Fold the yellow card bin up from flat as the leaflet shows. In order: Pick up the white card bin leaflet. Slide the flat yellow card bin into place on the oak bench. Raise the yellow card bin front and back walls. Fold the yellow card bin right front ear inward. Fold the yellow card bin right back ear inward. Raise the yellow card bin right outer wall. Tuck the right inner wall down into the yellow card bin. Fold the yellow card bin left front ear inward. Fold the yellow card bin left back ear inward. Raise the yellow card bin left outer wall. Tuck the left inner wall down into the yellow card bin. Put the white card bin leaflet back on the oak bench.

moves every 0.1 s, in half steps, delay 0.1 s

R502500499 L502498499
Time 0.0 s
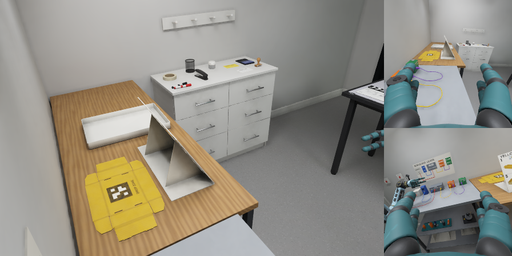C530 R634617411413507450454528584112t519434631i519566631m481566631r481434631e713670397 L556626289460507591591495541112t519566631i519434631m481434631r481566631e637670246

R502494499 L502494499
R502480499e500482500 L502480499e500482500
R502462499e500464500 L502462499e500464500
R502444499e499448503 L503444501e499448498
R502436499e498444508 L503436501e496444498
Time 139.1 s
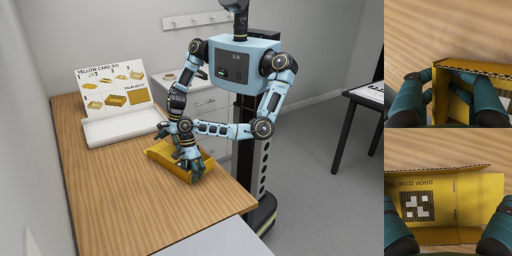C530 R465675504476595482440500580112t519405613i519595613m481595613r481405612e472646586 L490682464513592463432535565003t519508628i519488630m481489630r481508627e559641485

R502574501e519512507
R502564501 L502504501t500490496m500529480r500486496
R501550503
R501528503
R501514503r500501501
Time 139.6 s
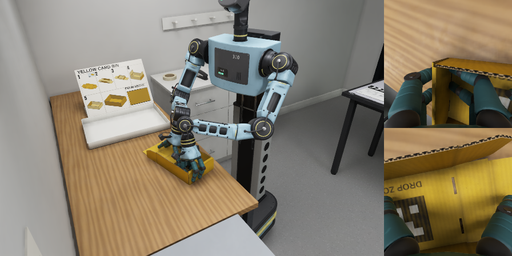C530 R465687503474595483446500584112t519405613i519595613m481596612r481404611e475648587 L491682464513592463432535564003t519508628i519488630m481489630r481508627e559641485

Rr500502502
Rm500497502 Li500531478r500487496
hold
Rm500496503r500503503
L502502501499506504500t500495498i500524484m500523485r500492499
Rm500497502r500504504 L502498501499514513500t500498500i500519489m500518489r500496501
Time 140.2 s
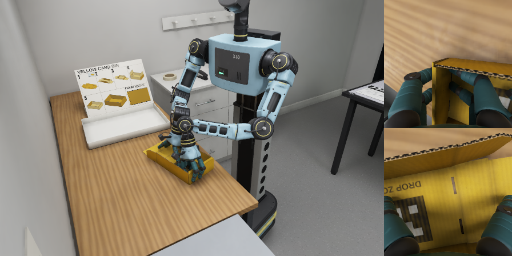C530 R465687504474595484446499584112t519405613i519595613m481595612r481403611e475648588 L491682464513592463432535565003t519508628i519488630m481489630r481508627e560641485

Rr500505504 L504492501499518525500t500500501i500515492m500514492r500499501
Rm500497502r500506505 L504486500494518536500t500501501i500512494m500511494r500500502e570518485
L503482499490514543500t500501501i500510495m500508496r500501502e579516486
Rr500505504 L501482498486512546500t500501500i500508496m500505497
L499484497484510545500t500501500i500506497m500502499
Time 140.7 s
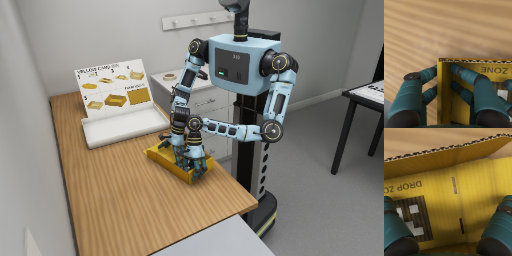C530 R465687503474595483446500584112t519405613i519595613m481595612r481405612e475648588 L491680463490591461433522571007t519511630i519488630m481490629r481513630e573644483

L500486496481508544500i500505498m500501500
L500490496478508541500i500504498m500501500
L500494496475506537500m500500499r500496498
Rm500497502 L499496497473506537500i500503499m500500499
L499498497474504535500i500501499m500499500
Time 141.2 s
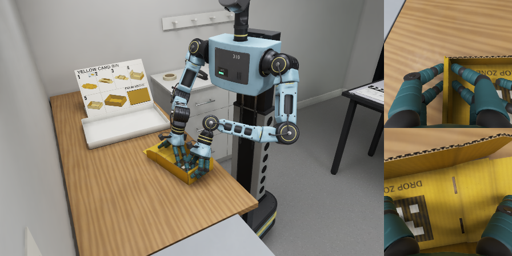C530 R465687503474595483446500584112t519405613i519595613m481595612r481405613e475648587 L490678462461578450432512572007t519512630i519489629m481490628r481515630e588646484

L501498498475506531500e547500506
L500498500477504525500
Rm500496502 L502500501477504519500i500502500
L502502501476502517500
L501502503480502514500
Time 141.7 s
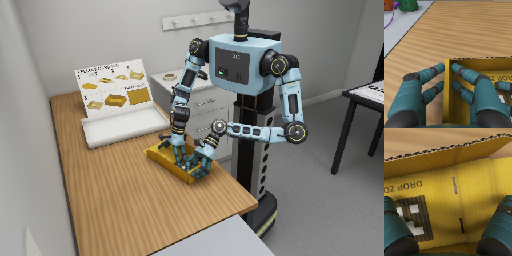C530 R465687503474595484446500584112t519405613i519595613m481594613r481405613e475648587 L489677462446560441432510572008t519512630i519488629m481489629r481514630e595646485

R500500500500500500500 L500500500500500500500i500502499
Rm500498501
hold
Rm500500499r500503503
Rm500501499
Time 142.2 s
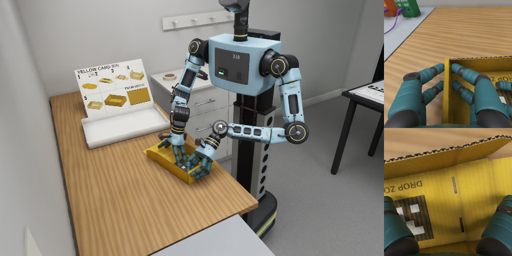C530 R465686503474595484446499584112t519405613i519595613m481592615r481407614e475648587 L489677462445557439432510572008t519512630i519488629m481489629r481514630e596647486

Rm500502498r500502502
L502500501497500501500
Rm500502498 L502500501490502505500
Rm500502498 L501500503486502508500
Rm500503497
hold
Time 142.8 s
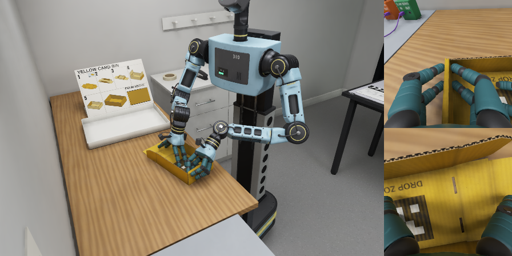C530 R465686503474595484446500584112t519405613i519595613m481593614r481406613e475648587 L489677462443553437432512572009t519512630i519487630m481489629r481514630e597647487

L502502501
Rm500503497r500502502
hold
Rm500503497
Rm500503497
Rr500502501
Rm500503497
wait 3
Rr500499499 L502502501497502503500
hold
Rm500501499
Rr500499499
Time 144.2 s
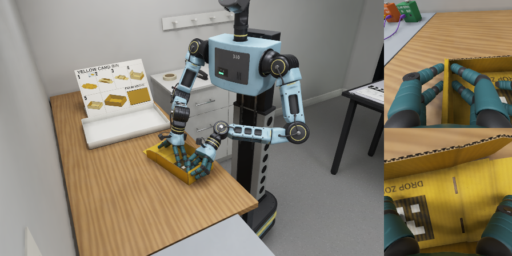C530 R465686503475595483446500584112t519405613i519595613m481596611r481406613e475648587 L489677462443553437432512572009t519512630i519487630m481489629r481514630e597647486

Rr500499499
Rr500499499
Rr500499499
Rm500499500
hold
Rm500499500
Rm500501499
Rm500502498
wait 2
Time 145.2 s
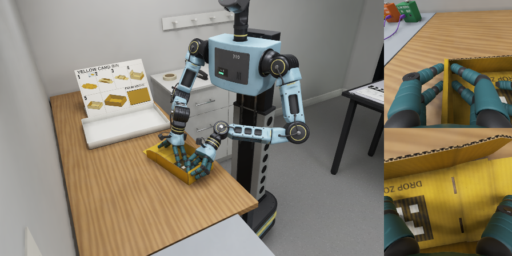C530 R465686503474595484446500584112t519405613i519595613m481594613r481405613e475648587 L489677462443553437432512572009t519512630i519487630m481489629r481514630e597647486

hold
Rm500502498
R500504500 L498506499493502506500
R500508500 L496508499488504508500
R501510503 L497512501485504511500
R499512502 L497516501485504511500r500497499
L498518499
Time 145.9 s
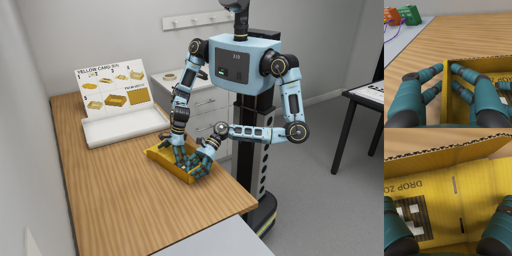C530 R465687503474595483446500584112t519405613i519595613m481595612r481405612e475648587 L489676463441549436433514573012t519512630i519484631m481488629r481513630e597647487

R500510500 L498520499
Rm500499500
hold
hold
hold
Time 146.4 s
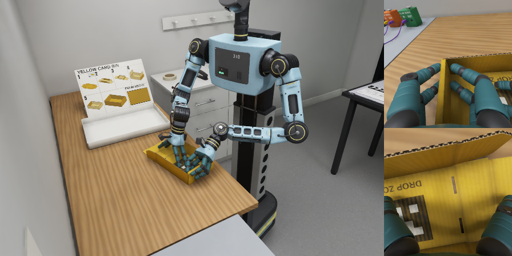C530 R465687504474595484447499585112t519405613i519595613m481594613r481405612e475648587 L489677463441548435432515572014t519512630i519482631m481486630r481511629e596648488

Rm500501499r500501501
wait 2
Rr500502502
hold
Rr500503502
hold
Rr500503502
Rm500499501
Rr500501501
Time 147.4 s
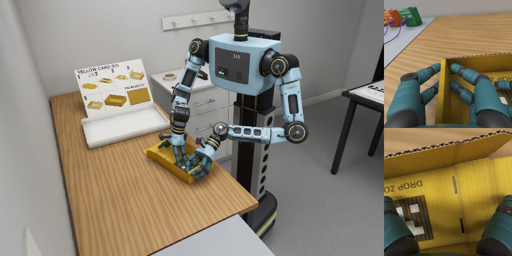C530 R465687503475595483446501584112t519405613i519595613m481596611r481406613e475648587 L489677463441548435432515572014t519512630i519482631m481486630r481511629e596648488

hold
Rm500498502
Rm500497502
hold
Rm500497502
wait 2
